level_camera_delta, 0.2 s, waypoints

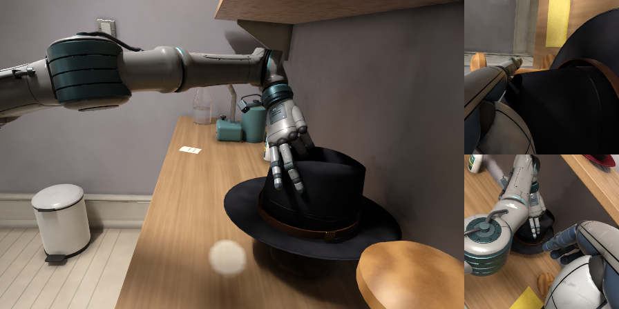R -214 -44 285, 0 100 0, 90 0 43, 93, tips 15 -10 122, 21 103 119, 4 105 123, -13 105 119, -28 101 98. L 150 228 475, 58 81 -9, 28 -10 95, 93, tips 8 -2 122, 27 -145 86, 5 -122 118, -8 -26 68, -19 -29 65. Camera 1249, 3 40 92, 100 -8 0

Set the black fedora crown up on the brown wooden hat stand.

R499500500 L500510500500500501499t498494499i500500500m500511504r500500501l502500500
